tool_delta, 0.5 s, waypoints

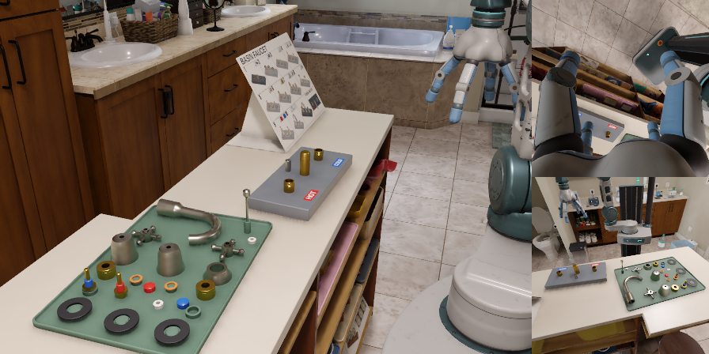R 430 334 1053, 0 100 0, -65 0 -76, 160, tips 0 -93 158, 93 0 158, 0 93 158, -93 0 158. Base. Camera 589, 0 43 90, 100 1 0

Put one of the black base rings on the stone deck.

R500500500 B558508651
